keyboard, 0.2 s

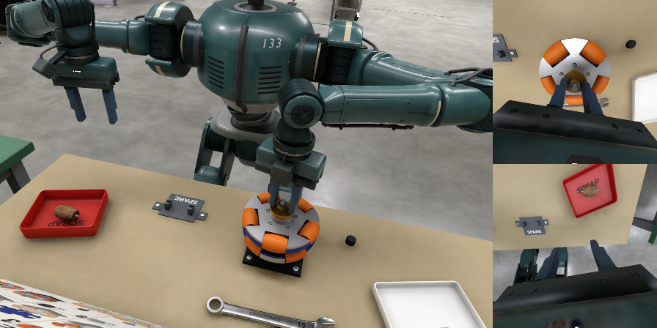R -298 349 602, 0 100 0, -100 0 8, 58. L 91 432 448, 0 100 0, 88 0 -47, 29. Base. Camera 1369, 3 61 79, 100 -5 0

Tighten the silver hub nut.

L> r1 q24
